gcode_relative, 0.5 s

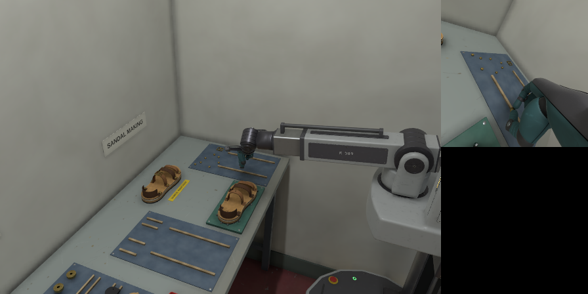R 671 -75 881, 2 0 -100, 44 -90 1, 0, tips 18 38 104, 20 56 103, 7 32 73, -8 29 66, -17 31 58. Base. Camera 229 1167 1758, 34 -79 -51, -92 -40 0

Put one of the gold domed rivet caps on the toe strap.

G91 G1 X-88.1 Y72.5 Z-7.6 A0.0 B-0.1 C-17.1 S0.2
